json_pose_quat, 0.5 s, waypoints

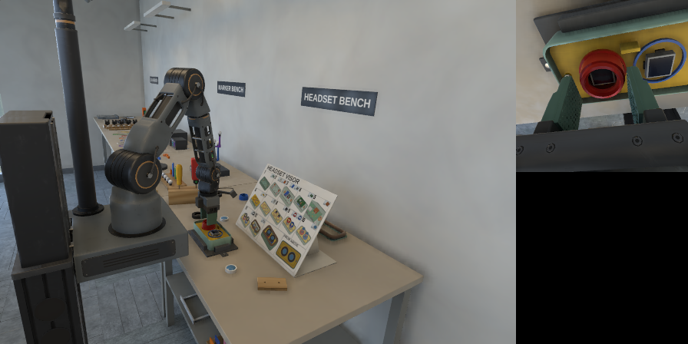R 344 152 81, 1 1 -100, 1 -100 -1, 52. Base. Camera -70 -870 610, 50 81 -29, 86 -51 5
{"arm": {"position": [0.344, 0.152, 0.081], "rotation": [0.003, -1.000, -0.003, -0.005], "gripper": 0.052}, "base": [0.000, 0.000, 0.000]}

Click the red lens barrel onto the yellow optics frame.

{"arm": {"position": [0.344, 0.152, 0.083], "gripper": 0.033}}
